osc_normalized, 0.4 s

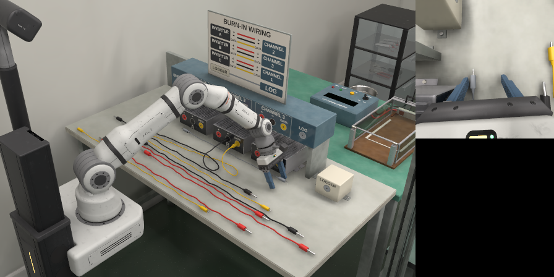R 680 -288 15, 3 -42 -91, -100 -6 -1, 73. Camera -623 -1156 1173, 61 59 -53, 69 -73 -1

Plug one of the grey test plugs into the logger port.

[0.000, 0.000, 0.000, -0.002, 0.004, 0.000, 0.40]
